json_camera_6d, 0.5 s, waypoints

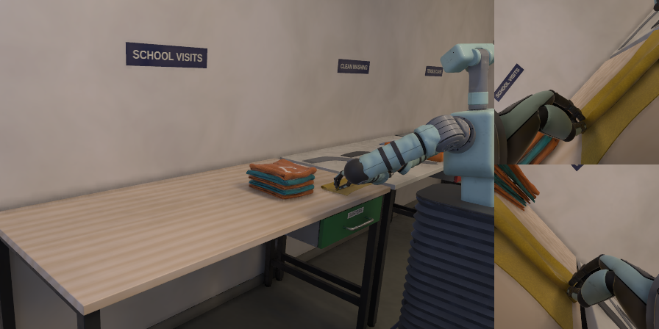R 560 66 2025, -43 73 54, -60 -67 43, 0, tips 13 36 102, 18 48 104, 4 49 104. L 405 99 1852, -43 73 53, 61 67 -43, 0, tips 14 -36 103, 18 -46 104, 3 -45 103. Base. Camera 1336, 5 -97 -24
{"right": {"position": [0.560, 0.066, 2.025], "rotation": [-0.672, 0.140, -0.728, -0.603, -0.674, 0.427], "gripper": 0.000, "thumb": [0.013, 0.036, 0.102], "index": [0.018, 0.048, 0.104], "middle": [0.004, 0.049, 0.104]}, "left": {"position": [0.405, 0.099, 1.852], "rotation": [0.671, -0.140, 0.728, 0.606, 0.669, -0.430], "gripper": 0.000, "thumb": [0.014, -0.036, 0.103], "index": [0.018, -0.046, 0.104], "middle": [0.003, -0.045, 0.103]}, "base": [0.000, 0.000, 0.000]}

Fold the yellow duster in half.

{"right": {"position": [0.561, 0.069, 2.025], "rotation": [-0.672, 0.140, -0.727, -0.603, -0.674, 0.427], "gripper": 0.000, "thumb": [0.014, 0.044, 0.099], "index": [0.017, 0.041, 0.102], "middle": [0.004, 0.045, 0.103]}, "left": {"position": [0.406, 0.103, 1.852], "rotation": [0.671, -0.140, 0.728, 0.604, 0.673, -0.427], "gripper": 0.000, "thumb": [0.015, -0.045, 0.099], "index": [0.017, -0.039, 0.101], "middle": [0.003, -0.043, 0.103]}, "base": [0.000, 0.000, 0.000]}
